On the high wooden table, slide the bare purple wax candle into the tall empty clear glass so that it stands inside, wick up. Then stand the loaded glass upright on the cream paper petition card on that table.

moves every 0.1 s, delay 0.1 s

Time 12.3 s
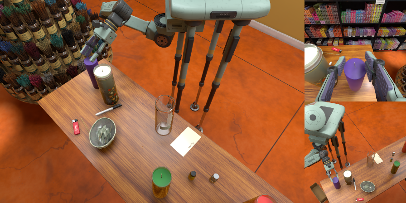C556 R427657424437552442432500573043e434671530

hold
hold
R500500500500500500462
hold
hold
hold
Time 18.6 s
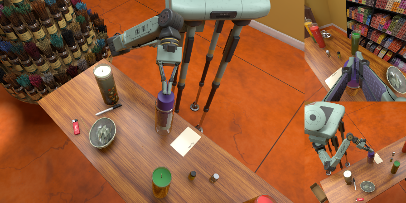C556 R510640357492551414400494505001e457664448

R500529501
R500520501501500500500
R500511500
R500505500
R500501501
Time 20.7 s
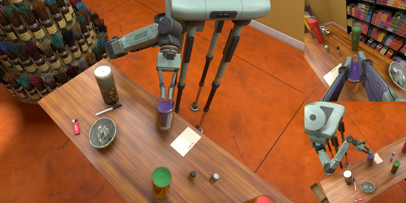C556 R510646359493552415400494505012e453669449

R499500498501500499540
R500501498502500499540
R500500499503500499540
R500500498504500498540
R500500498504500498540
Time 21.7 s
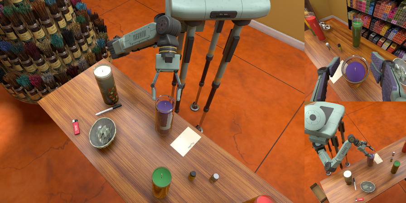C556 R510646357495560420400499505073e456667447

R500502498501500499500
R500511498
R500522497
R499534496e492521500
R499540495e492527499
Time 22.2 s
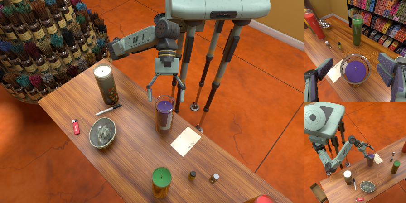C556 R510650356497562422400500505102e455670446

R500534496
R500523498
R500511499
hold
R500500500
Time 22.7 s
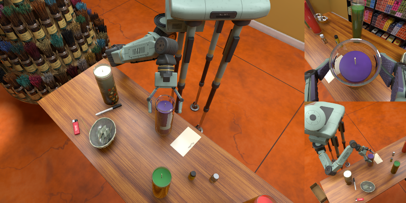C556 R509666354497562422400500505102e452680447

hold
R500499500500500500460
R500500500500500500460
R500500500500500500460
hold
hold
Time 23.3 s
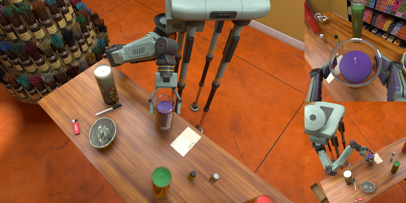C556 R509667354497562422400500505086e452680447

hold
hold
hold
hold
hold
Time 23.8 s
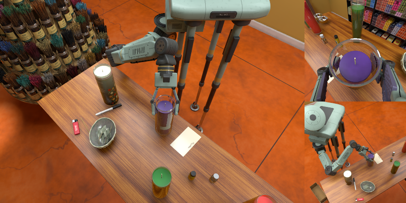C556 R509667354497562422400500505074e452680447

R501493499
R505486497
R515482492500499500500
R526482487500496500500
R534488481499493500500
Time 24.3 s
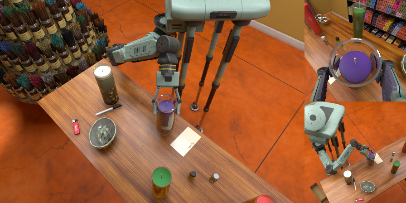C556 R512663352497563423400500504073e455676445

R538495478499491500500e525499479
R536501479499492500500
R532506482500495500500
R520509489500497500500
R510510495
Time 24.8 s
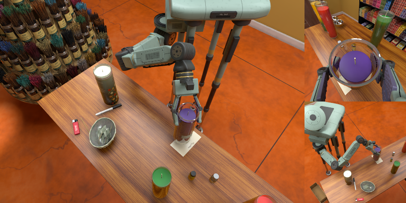C556 R531662341507563423400500491073e468674434

R503509498
R501506500
hold
R500500502
hold
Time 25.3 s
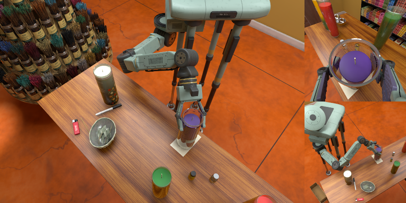C556 R534666339508563422401500490073e468676433

hold
R500498501500500500500
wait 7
R500498501500500500520
R500500500
hold
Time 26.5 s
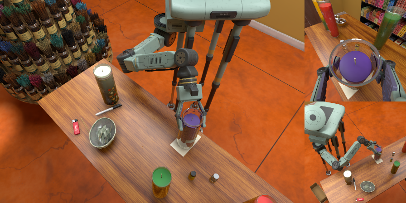C556 R534666339508562422401500490075e468676434

R500502500
hold
hold
hold
hold
R499495507
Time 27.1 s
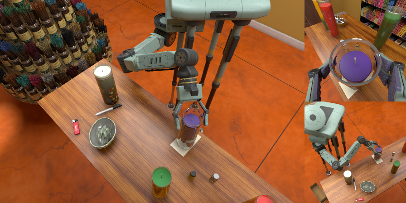C556 R534666339508562422401500490094e468676434

R498487516
R498475523
R497465526
R498461525
R498461521e505477505
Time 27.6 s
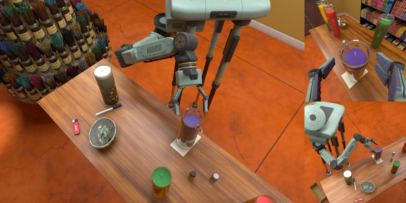C556 R533654350508562422401500490094e466671437

R498470514e506483503
R499481508e505488502
R500491504
hold
hold
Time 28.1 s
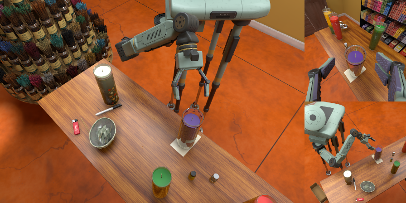C556 R532642355508562422401500490094e468663439

hold
hold
R500500500
hold
hold
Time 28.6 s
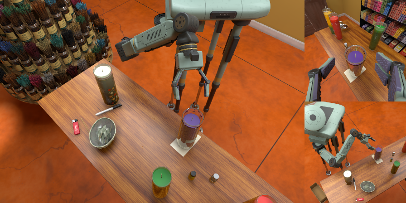C556 R532642355508562422401500490094e468663439

hold
hold
hold
hold
hold
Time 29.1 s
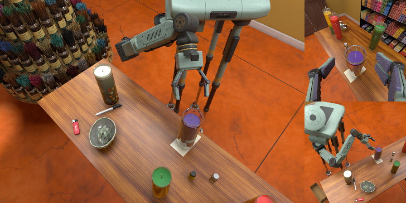C556 R532642355508562422401500490094e468663439

done
